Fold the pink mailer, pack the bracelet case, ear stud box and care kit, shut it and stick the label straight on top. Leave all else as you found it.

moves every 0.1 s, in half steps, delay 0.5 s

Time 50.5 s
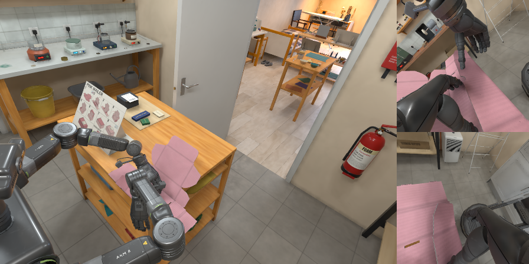C537 R471734397514591539505539408096t516484622i521606624m504606625r487607622l472604602e499670338 L464736434503600499425503567096t515512623i521395624m504393625r487393622l472396602e371674451

R483480438t500498499e514482468
R500478445t499494499e514468461 Lm500501501
R506482464t498493498e509472471 Lt498496500
hold
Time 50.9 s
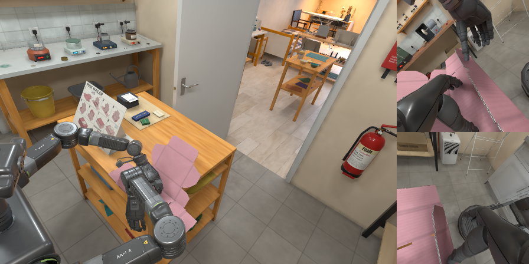C537 R465729391514592537504536407096t517495625i521606624m504606625r487607622l472604602e500668337 L464736434503600499426503567096t516512623i521395624m505393625r487393622l472396602e371674451

Lm500501501
Lt498494501
Lm500502501
R502500499
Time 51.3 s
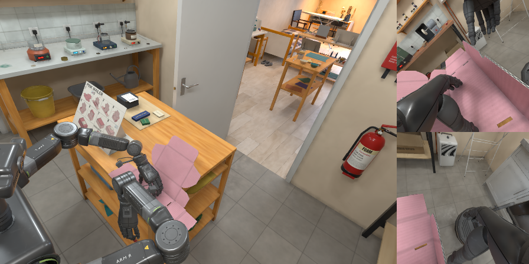C537 R464725381514592537504536407096t516490624i521606624m504606625r487607622l472604602e502663331 L464736434503600499426503567096t516512623i521395624m504393625r487393622l472396602e371674451

hold
R504502501
hold
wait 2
Lt498494502m501502502
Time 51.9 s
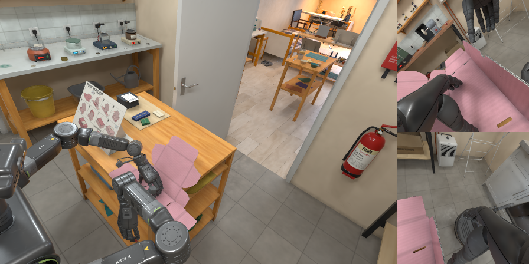C537 R464725380514592536504536407096t515488623i521606624m504606625r487607622l472604602e502663331 L464736434503600499426503567096t515513622i521395624m504393625r487393622l472396602e371674451

hold
Lm501502502
Lt497493501
Lt497494501
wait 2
